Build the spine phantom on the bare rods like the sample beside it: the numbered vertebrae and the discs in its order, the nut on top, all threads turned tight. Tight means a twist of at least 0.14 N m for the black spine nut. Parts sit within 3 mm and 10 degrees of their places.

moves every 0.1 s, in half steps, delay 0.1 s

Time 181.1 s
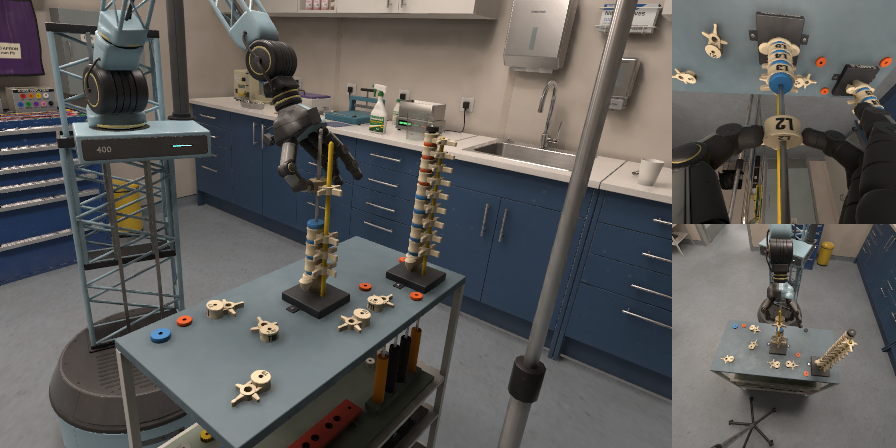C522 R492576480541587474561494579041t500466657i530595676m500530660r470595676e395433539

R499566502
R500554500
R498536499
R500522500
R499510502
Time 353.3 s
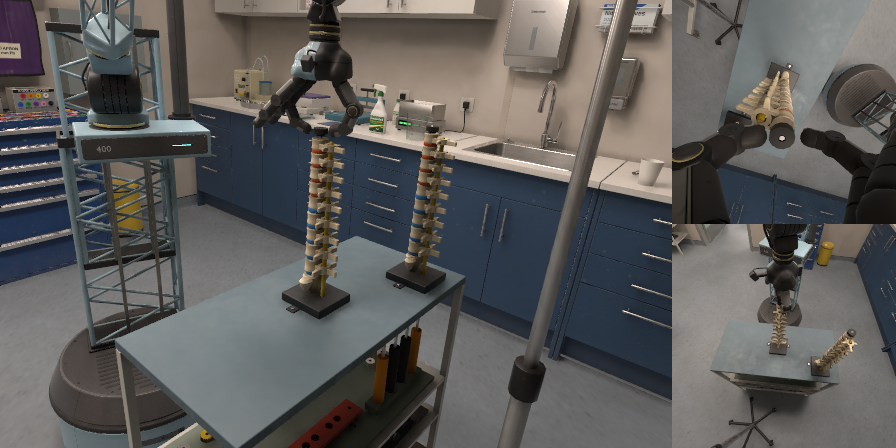C522 R491544480499600499406499535038t500468658i530625657m500529660r470624657e383447507

Rt500505500m500495500
Rt500505500
R500498500t500499500m500495500
Rm500495500
Rt500500499m500499500
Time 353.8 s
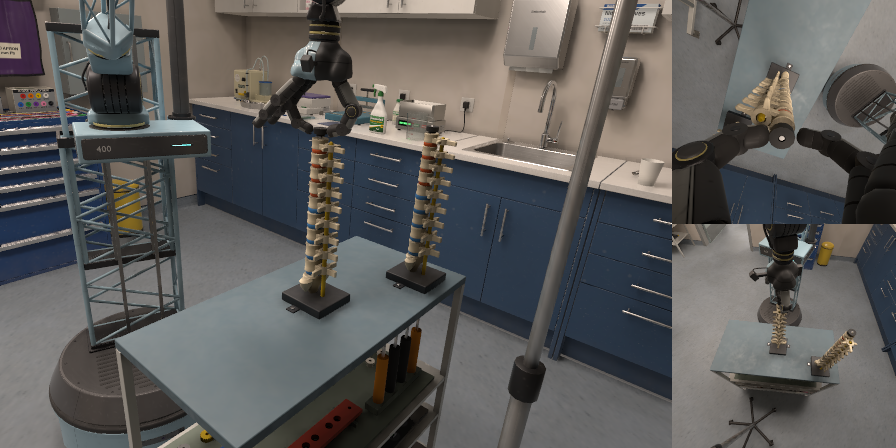C522 R491544480499600499406499535030t500471658i530625657m500524660r470624657e383447507

R500500500t500504498i500497502m500497498r500498502
Rt500506498i500493506m500493497r500493506
Rt500507497i500493506m500491496r500493506
Rt500506498i500492506r500492506
R500498500500512500500t500506498i500492506m500491497r500492506
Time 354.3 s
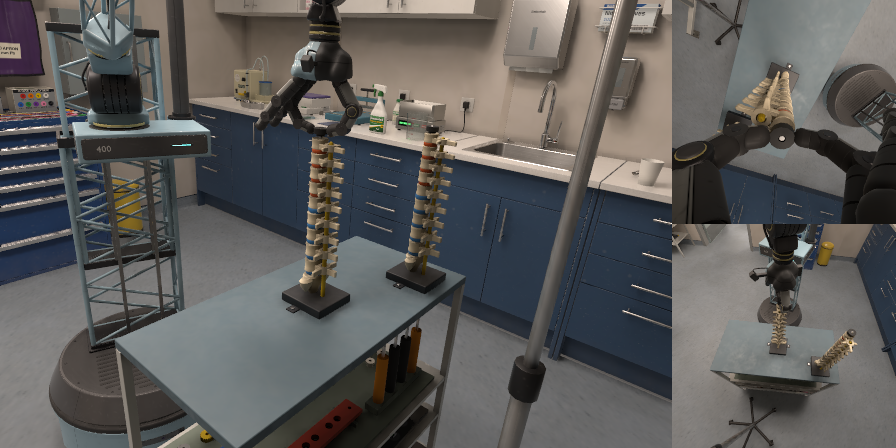C522 R491544480499600499406499535025t500472657i530617663m500521659r470617663e383447507

R500498500500534500500i500492506r500492506
R499500502500558500500t500506498i500492505r500492505
R499500502500580500500i500492505r500492505
R500500500500592500500i500492505r500492505
R500500500498594499500i500492505r500492505
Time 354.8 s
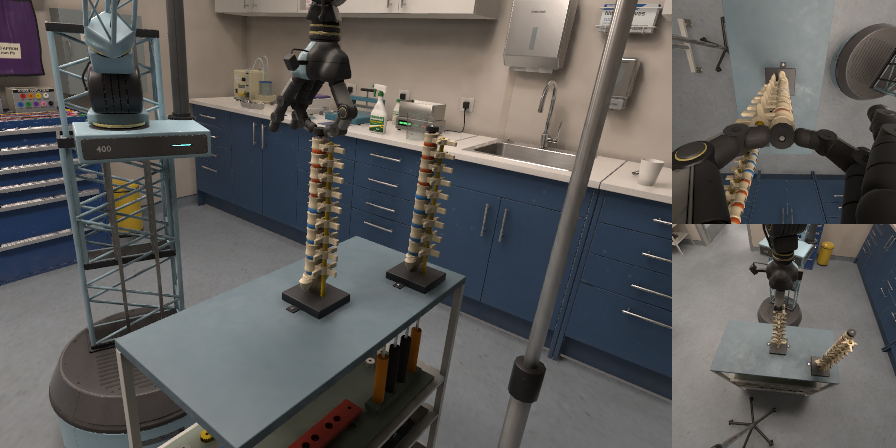C522 R491544480499600500438500579025t500473658i530605671m500521660r470605671e385444512

R502500501498594499500i500492504r500493504
R502500501500596500500
R500500500500596500500
R500500500500594500500i500497501r500498501
R500500500500594500500
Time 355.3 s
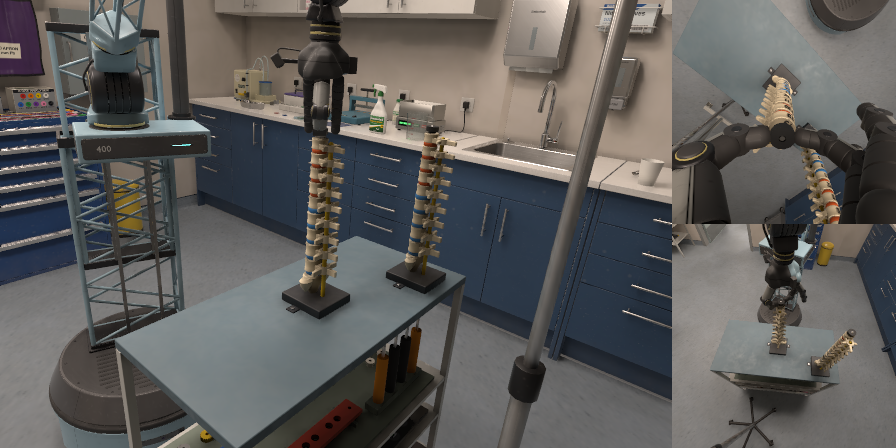C522 R491544481499600499518501598025t500473658i530596676m500521660r470599675e390440521

R501500498500596500500
R501500498500596500500
R501500498500594500500
R501500498500594500500
R501500498500594500500
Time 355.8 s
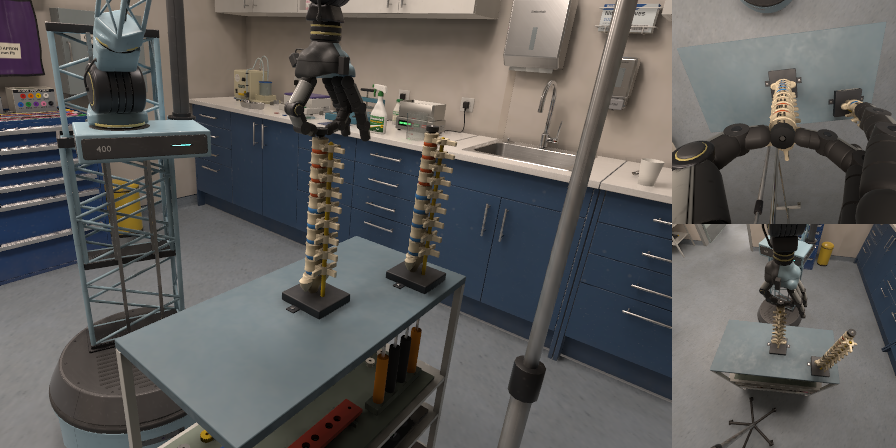C522 R492544480500600500586500551025t500473658i530595676m500521660r470598676e394438527

R501500498499596502500
R499500497499596502500
R499500497500594500500
R499500497500594500500
R499500497500596500500
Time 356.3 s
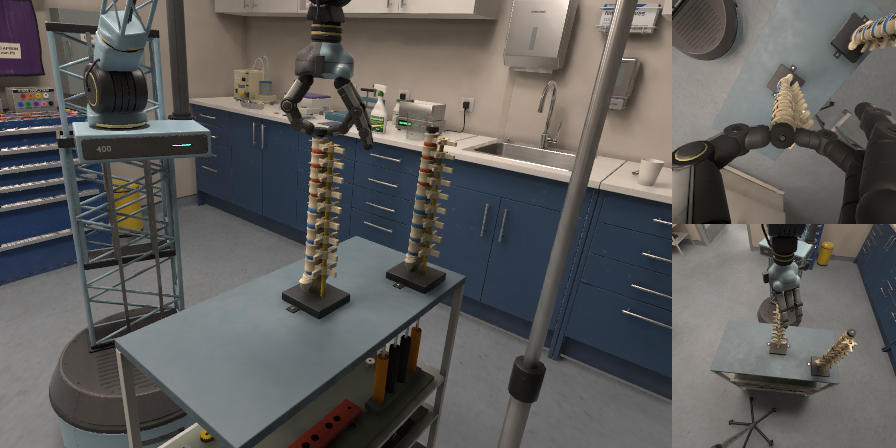C522 R492543480500600500595500469025t500473658i530595676m500521660r470598676e398437534

R499500497500596500500
R498500499500594500500
R498500499500594500500
R498500499500594500500
R496500499500596500500
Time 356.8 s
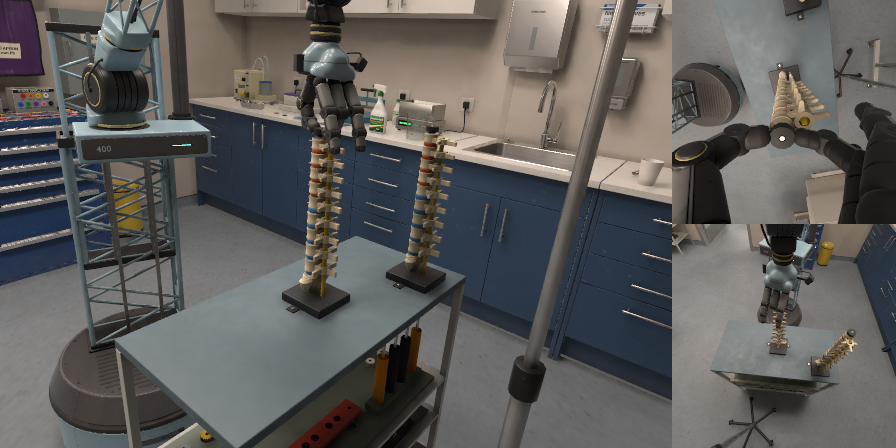C522 R492543480500600500539500408025t500473658i530595676m500521660r470598676e401436540

R496500499500596500500
R498500499499596502500
R498500499500594500500
R498500499500594500500e510500516
R496500501500594500500
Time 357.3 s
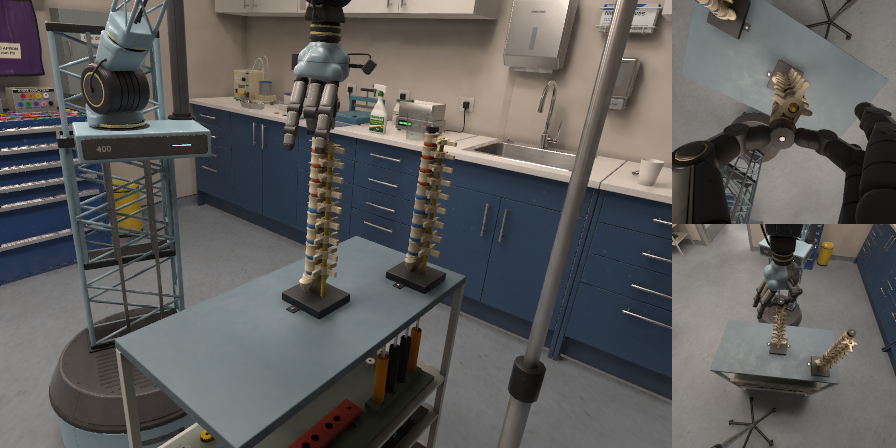C522 R491543480500600500456500410025t500473658i530595676m500521660r470598676e405436545

R497500501500596500500
R497500501500596500500
R497500501500594500500
R497500501500594500500
R499500502500596500500
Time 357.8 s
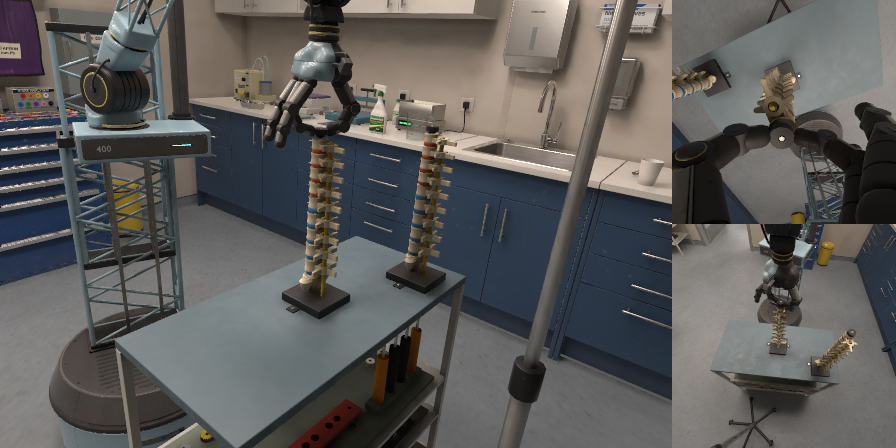C522 R491543480500600500403500474025t500473658i530595676m500521660r470598676e408436551

R499500502500596500500
R499500502500594500500
R499500502500586500500
R500500500500572500500
R500500500500550500500
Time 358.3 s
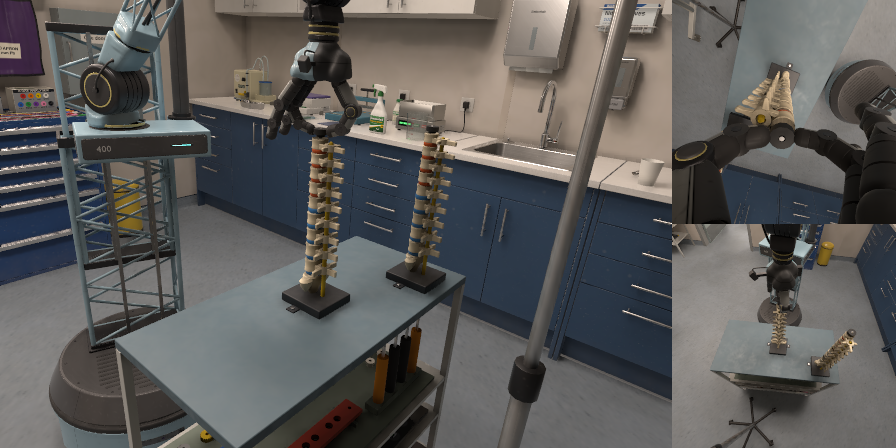C522 R491543480500600500413500550025t500473658i530595676m500521660r470598676e412437556

hold
hold
hold
R500500500500502500500t500503499m500496498
R500500500500504500500t500501500m500499500
Rt500499500m500501500
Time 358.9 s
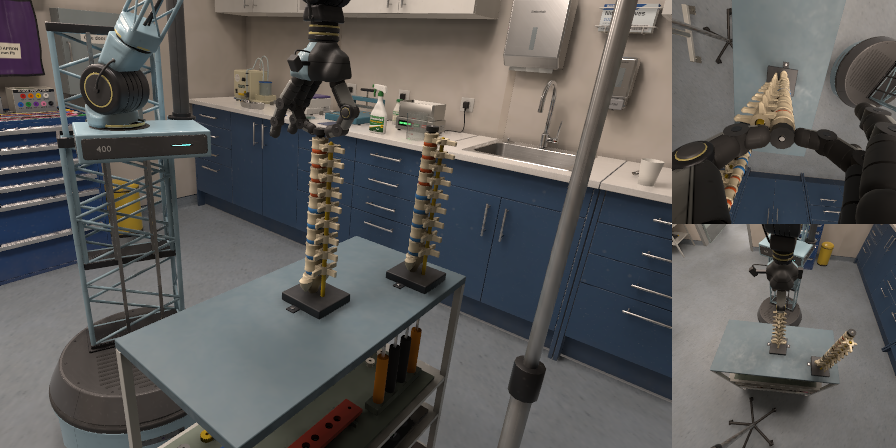C522 R491543480500600500419500559025t500473658i530595676m500521660r470598676e413438557

R498500499500498500500
R498500499500494500500t500499500
R498500499500488500500t500498500m500501500
R498500499500472500500t500494500i500502499m500505500r500502499
R498500499500452500500t500493501i500515492m500508500r500514492
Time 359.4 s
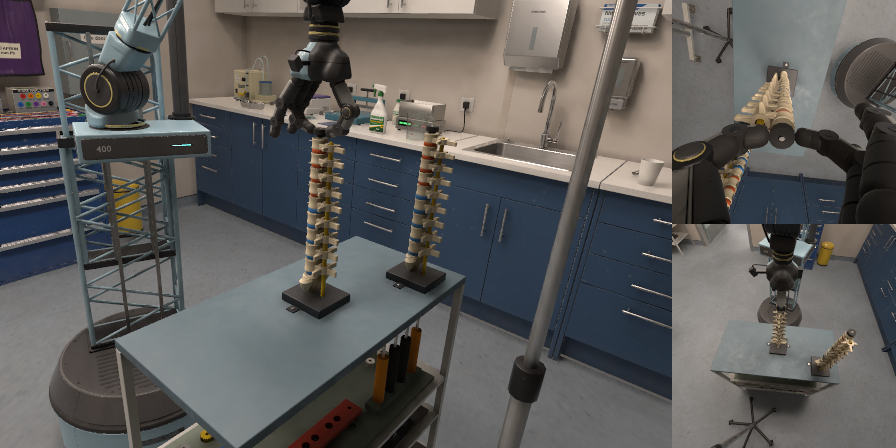C522 R491543480500600500416500554029t500470658i530595676m500523660r470598676e413437556

R501500498500430500500t500496500i500517491m500506500r500516490
R501498498500414500500t500500499i500516490r500515490
R501498498500408500500t500502499i500515489r500513490
R499498497500406500500t500502500i500513490r500511491
R500500500500406500500r500508493
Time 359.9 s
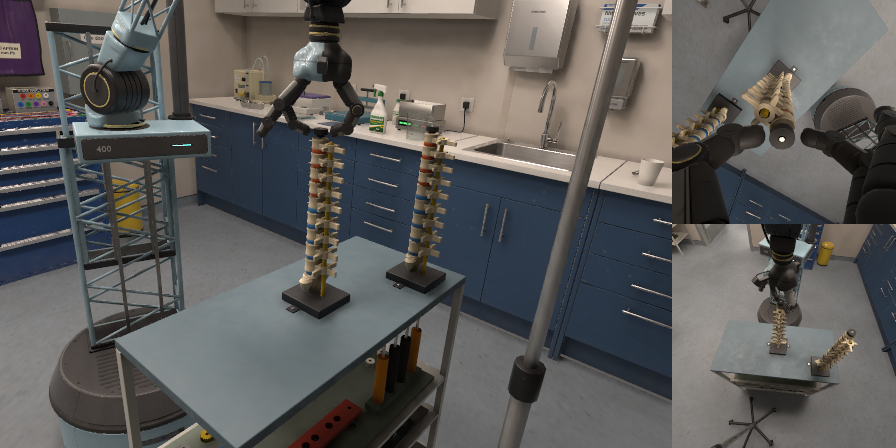C522 R491543480500600500401499489039t500467657i530617663m500530660r470618663e409437551

R500500500501404498500i500505496r500505496
R501500498500404500500
R499498497500406500500
R501500498502406501500
R500500500502406501500
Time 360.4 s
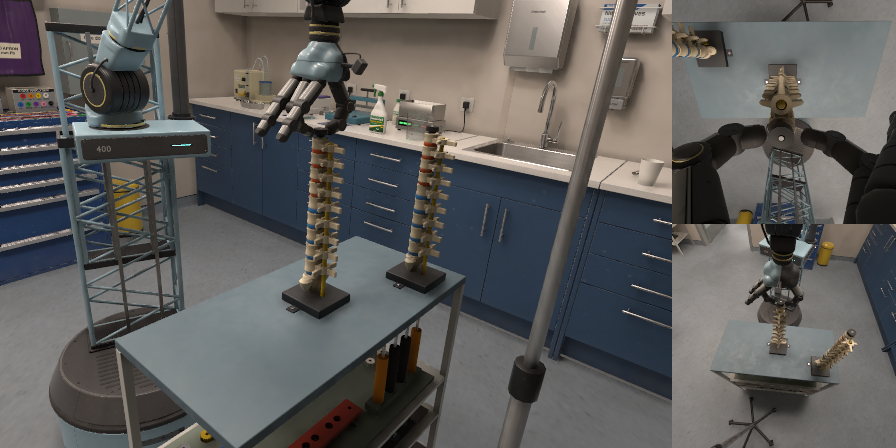C522 R491543479499600499443499418039t500468658i530624657m500530660r470625657e405436545

R502500501501406498500
R502500501501406498500
R500500500500406500500
R500500500500406500500
R502500501500406500500
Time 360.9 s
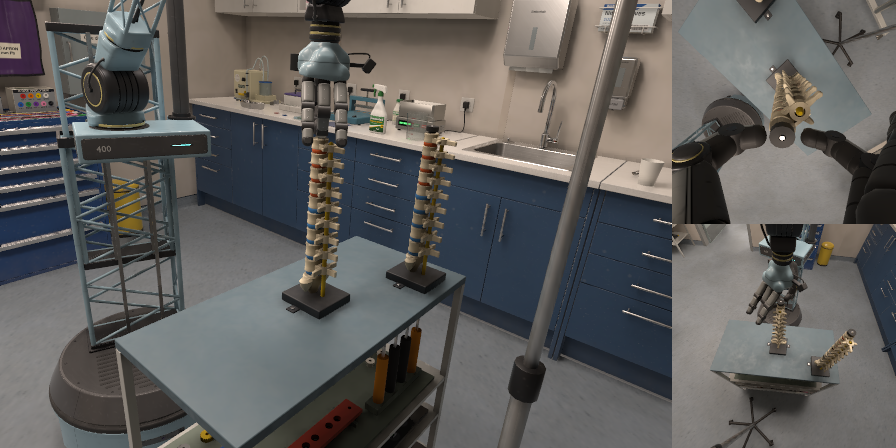C522 R491544479499600499525500403039t500468658i530624657m500530660r470625657e401436540

R500498500500406500500
R500500500500406500500
R500500500500406500500
R501500503500406500500
R499500502500406500500
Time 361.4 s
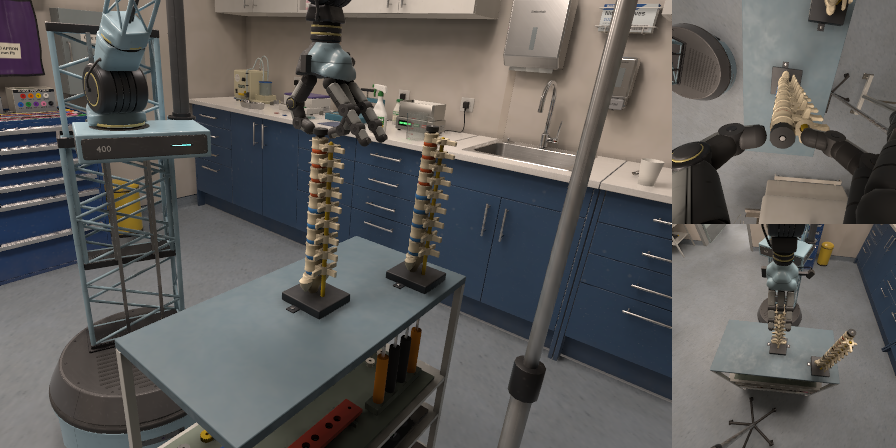C522 R492544480499600499589500454039t500468658i530624657m500530660r470625657e398437534

R499500502502406501500
R499498502502406501500
R500498500500406500500
R499500502500406500500
R497500501500406500500
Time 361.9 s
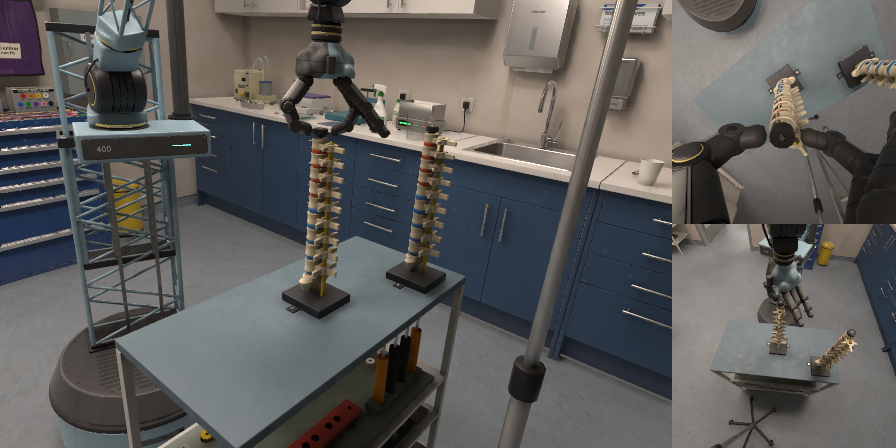C522 R492544480499600499593501537039t500468658i530624657m500530660r470625657e394438528

R498502499500406500500
R497500501502406501500
R499500502502406501500
R500500500500406500500
R498500499501406498500
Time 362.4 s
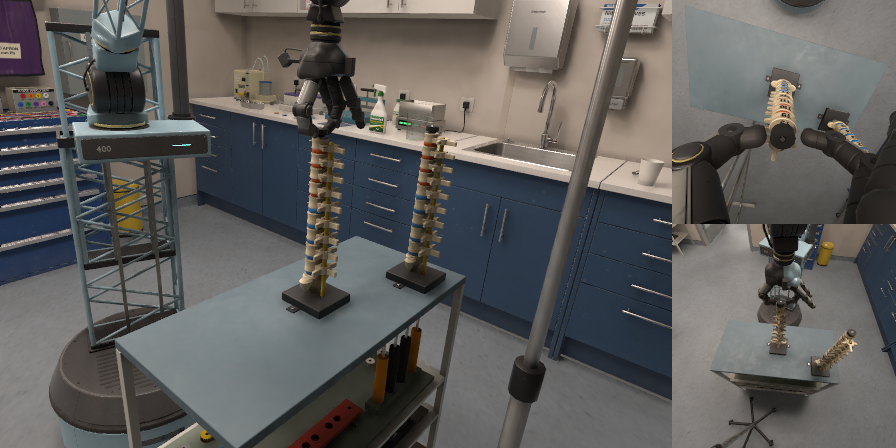C522 R491544480499600499534501594039t500468658i530624657m500530660r470625657e390440521

R497500501501404498500
R498500499500404500500
R498500499500406500500
R498500499500406500500
R498500499500406500500
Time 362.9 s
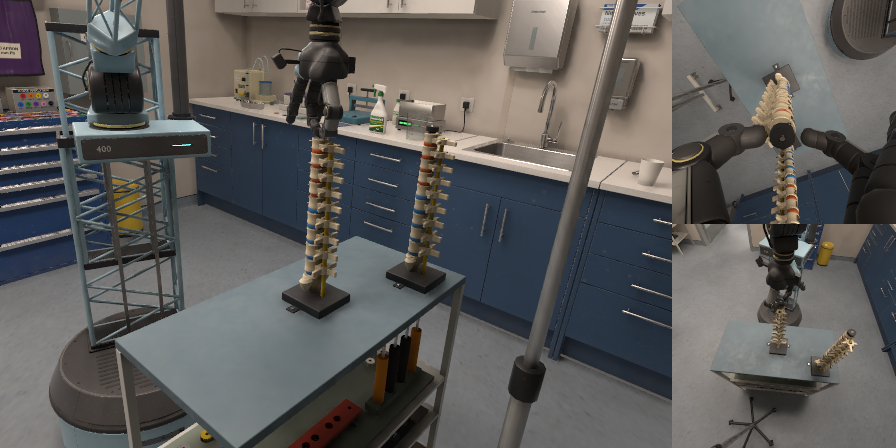C522 R491544481499600499451500587039t500468658i530624657m500530660r470625657e386443513

R498500499500408500500
R500500500500422500500
R499500497500438500500
R500498500500466500500
R500500500500488500500
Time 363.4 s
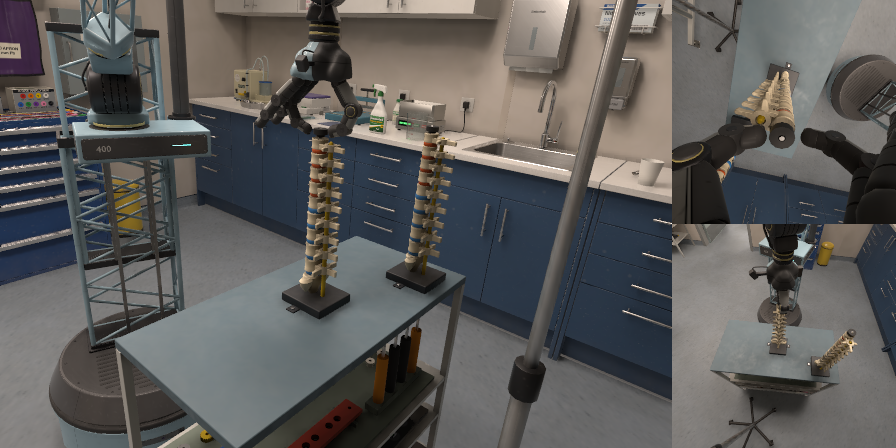C522 R491544480499600499407500536039t500468658i530624657m500530660r470625657e383446507

hold
hold
Rt500502500m500498500
Rt500505500m500495500
Rt500509500m500492500
Rt500507500
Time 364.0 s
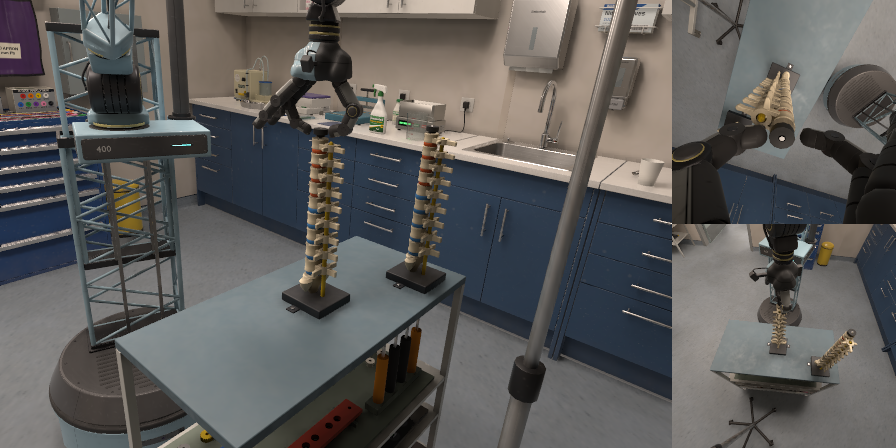C522 R491544480499600499406500534033t500470658i530624657m500527660r470625657e383446507

Rt500501499i500499501m500497498r500498501
Rt500503497i500493506m500493496r500494505
Rt500507495m500487493r500493506
Rt500509495i500492506r500492506
R498498499500504500500t500511496i500492506m500486494r500492506
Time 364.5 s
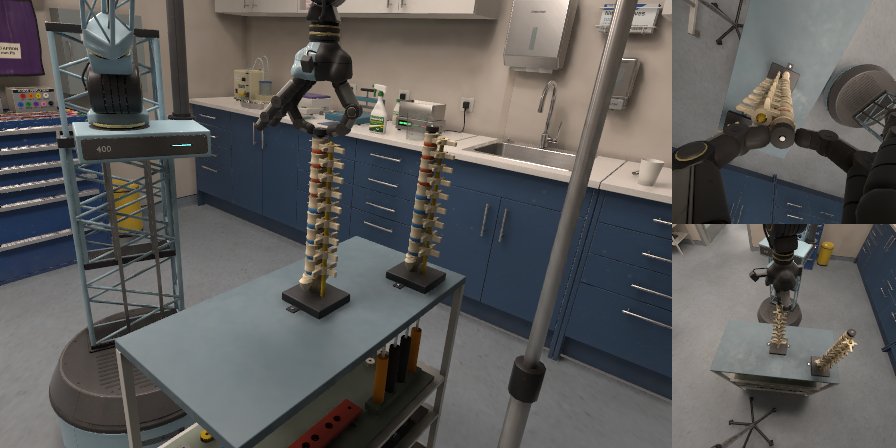C522 R491544480499600499406500535024t500473657i530618662m500521658r470619662e383447507

R498498499500522500500t500511496i500492506m500485494r500492506
R499498502500546500500i500492505r500492505
R499498502500570500500i500492505r500492505
R499500502500588500500t500511495i500492505r500492505
R499500502500596500500i500492505r500492505
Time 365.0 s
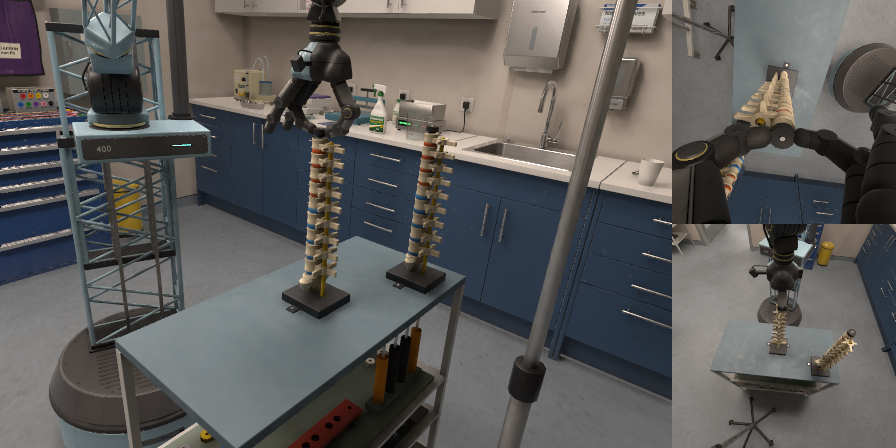C522 R491544480499600499425500566024t500474657i530606670m500521659r470606670e385444512

R499500502500596500500i500492504r500492504
R500500500500596500500
R500498500500594500500
R500500500500594500500i500497501r500497501
R500500500498594499500e513492525
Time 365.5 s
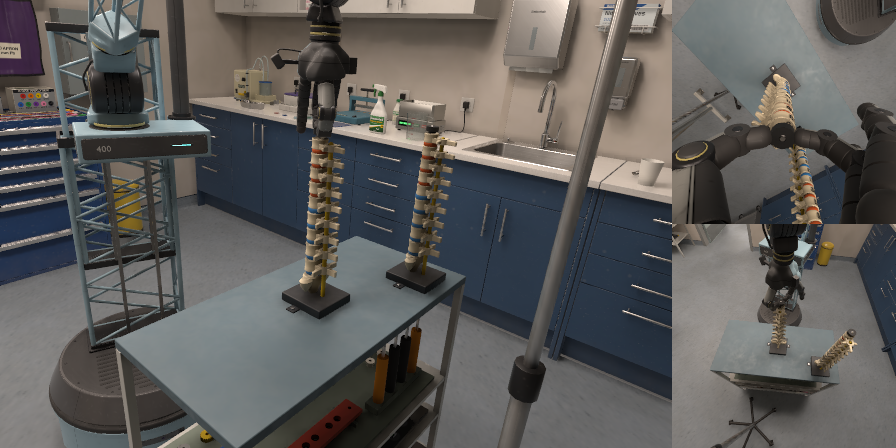C522 R491544480499600500501500600023t500474657i530597675m500521659r470597675e389440520

R500500500498594499500
R500500500500594500500
R500500500500594500500
R501500498500594500500
R500498500500592500500
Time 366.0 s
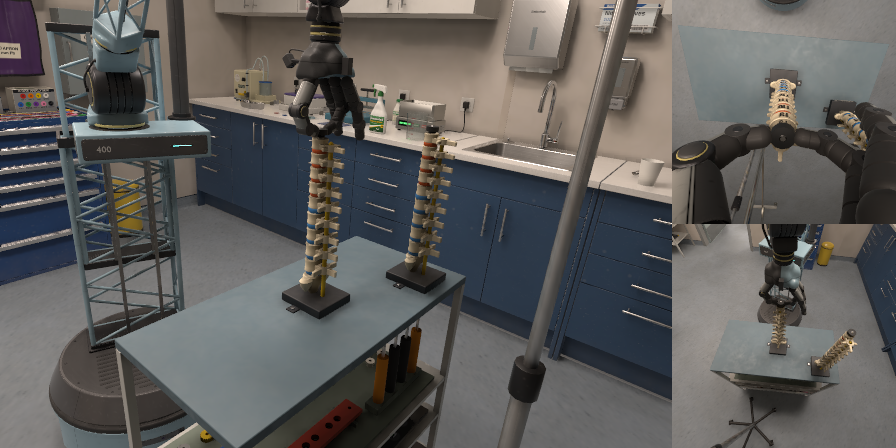C522 R492544480500600499575501566023t500474657i530595676m500521659r470595676e393438526

R501500498499592502500
R501500498499594502500
R501500498500594500500
R499500497500594500500
R499500497500594500500
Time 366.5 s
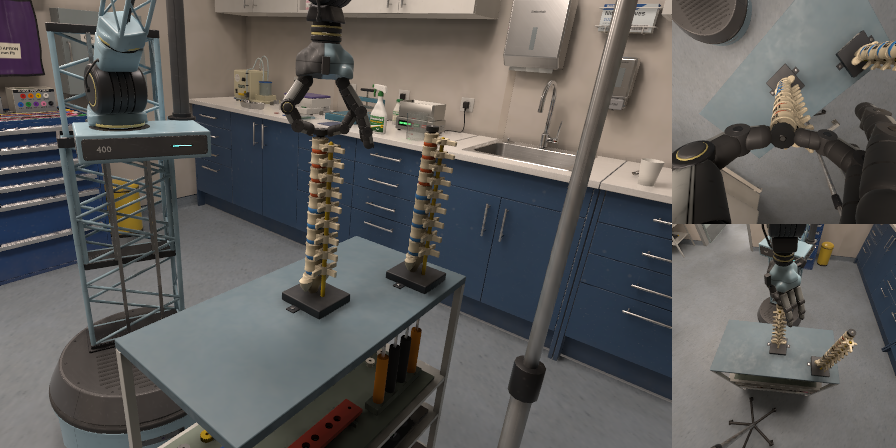C522 R492544480500600500599500488023t500474657i530595676m500521659r470595676e397437533

R499500497500594500500
R499500497500592500500
R499500497499592502500
R499500497499594502500
R499500497500594500500
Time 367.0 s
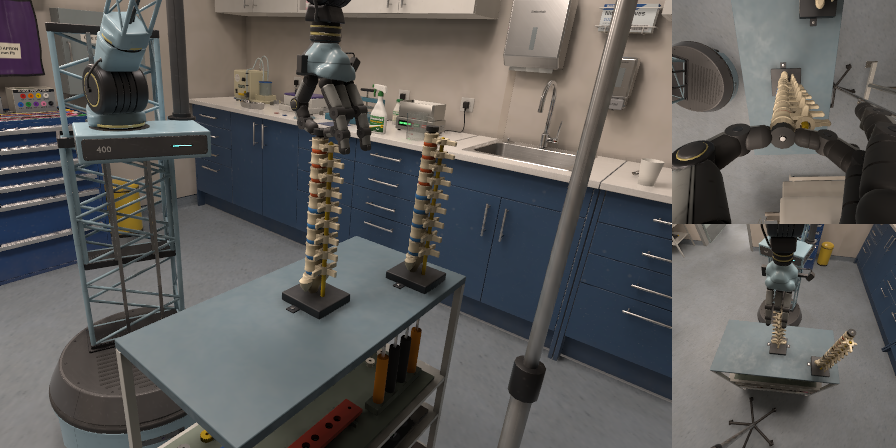C522 R492544480499600499558500418023t500474657i530595676m500521659r470595676e401437538

R498500499500594500500
R496500499500594500500
R496500499500594500500
R496500499500594500500
R496500499500594500500
